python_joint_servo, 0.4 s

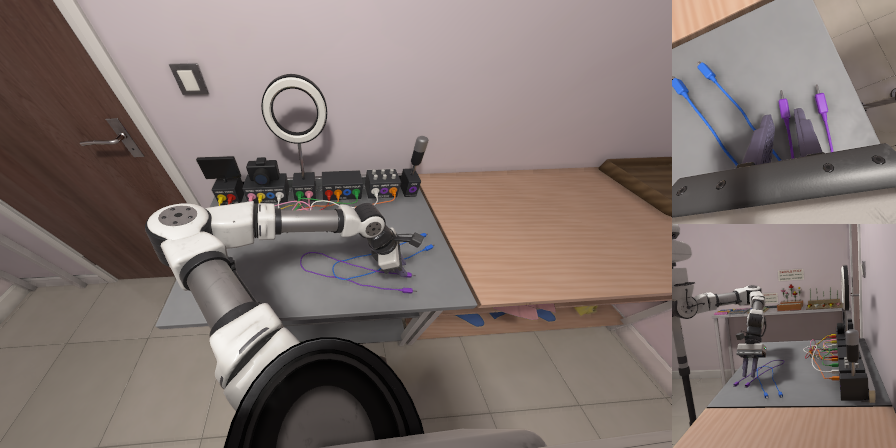R joints -45 93 103 128 83 48 24, 574 -231 844, -10 -52 -85, -98 19 -1, 26. Torso joints 621. Base. Camera 248 -7 1412, 67 -6 -74, -9 -100 0
arm.servo_j([-0.785, 1.619, 1.798, 2.231, 1.455, 0.833, 0.420])
arm.gripper.move(0.026)
torso.move(0.621)
base.move(0.000, 0.000, 0.000)

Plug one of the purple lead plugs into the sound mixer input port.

arm.servo_j([-0.737, 1.585, 1.852, 2.198, 1.503, 0.809, 0.422])
